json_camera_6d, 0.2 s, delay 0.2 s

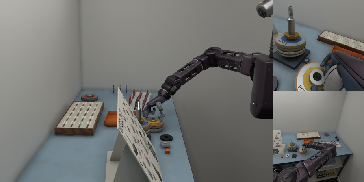R 78 129 1581, -1 98 -22, -100 -1 -1, 30, tips 12 10 91, 13 69 92, 5 36 62, -8 34 55, -18 34 48. Base. Camera 1492, 2 -96 -26
{"arm": {"position": [0.078, 0.129, 1.581], "rotation": [0.013, -0.217, -0.976, -1.000, -0.013, -0.011], "gripper": 0.030, "thumb": [0.012, 0.010, 0.091], "index": [0.013, 0.069, 0.092], "middle": [0.005, 0.036, 0.062], "ring": [-0.008, 0.034, 0.055], "little": [-0.018, 0.034, 0.048]}, "base": [0.000, 0.000, 0.000]}

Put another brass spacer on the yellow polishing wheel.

{"arm": {"position": [0.079, 0.047, 1.559], "rotation": [0.013, -0.216, -0.976, -1.000, -0.013, -0.011], "gripper": 0.030, "thumb": [0.013, 0.011, 0.091], "index": [0.013, 0.069, 0.092], "middle": [0.005, 0.037, 0.062], "ring": [-0.008, 0.034, 0.055], "little": [-0.017, 0.033, 0.051]}, "base": [0.000, 0.000, 0.000]}
